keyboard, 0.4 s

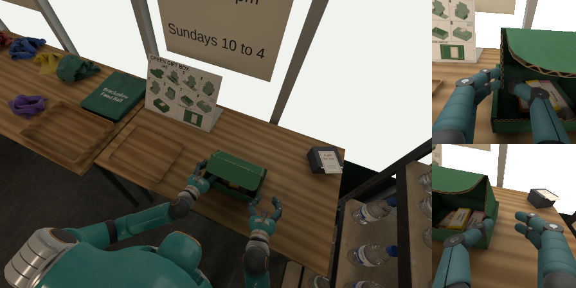R 204 770 265, 33 32 89, 94 -18 -29, 37, tips 0 -28 145, 12 27 147, -12 26 147. L -6 791 421, 45 25 85, 88 0 -47, 0, tips 0 4 143, 12 -12 146, -12 -11 145. Base. Camera 904, 1 83 56, 100 -2 0

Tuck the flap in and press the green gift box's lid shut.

R> d18 r44 w7 k12 q7 l14
